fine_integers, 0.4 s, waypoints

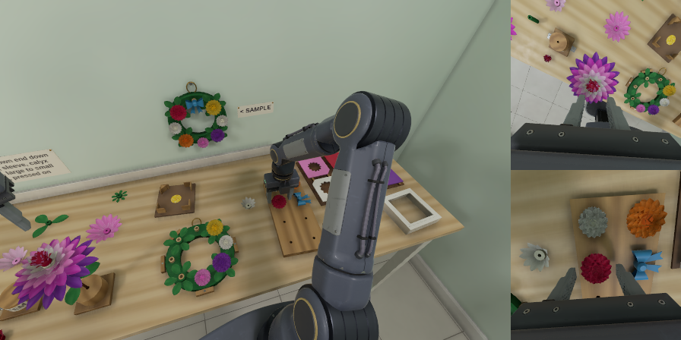R 451 -353 58, 0 0 -100, -26 -96 0, 66. L 447 267 343, 0 0 -100, 20 -98 0, 36. Base. Camera 44 -38 722, 62 -33 -72, -47 -88 0
45117,-35258,5766,31095,-4187,34,6609,44700,26731,34275,31243,3130,-69,3582,0,0,0

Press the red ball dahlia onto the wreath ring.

45146,-35252,3648,31205,-4224,-6,6609,44705,26744,34272,31250,3190,8,3582,8,-4,3
